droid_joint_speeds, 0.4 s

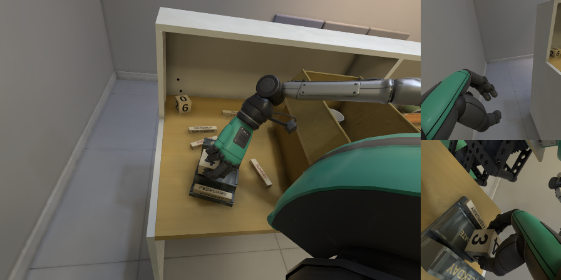R joints 55 108 -63 123 133 -59 -142, 360 -339 85, 51 17 -84, -58 79 -19, 45, tips 15 17 124, 23 76 125, 6 76 125, -10 43 56, -22 42 51. L joints 33 50 -21 117 71 -50 21, 532 117 147, 6 -57 -82, -90 32 -29, 25, tips 15 -27 124, 24 -66 126, 6 -67 125, -10 -40 66, -22 -39 59. Torso joints 181. Base. Head -43 35. Camera 153 -60 481, 47 -56 -68, -67 -73 14

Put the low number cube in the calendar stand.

[-0.01, -0.01, -0.02, 0.01, -0.01, 0.03, -0.01, 0.69, 0.000, 0.000, 0.000, 0.000, 0.000, 0.000, 0.000, 0.000, 0.000, 0.000, 0.000, 0.000, 0.000, 0.000, 0.000, 0.00, 0.00, 0.00, 0.00, 0.00, 0.00, 0.00, 0.74, 0.000, 0.000, 0.000, 0.000, 0.000, 0.000, 0.000, 0.000, 0.000, 0.000, 0.000, 0.000, 0.000, 0.000, 0.000, 0.000, 0.000, 0.000, 0.000, 0.00, 0.00]
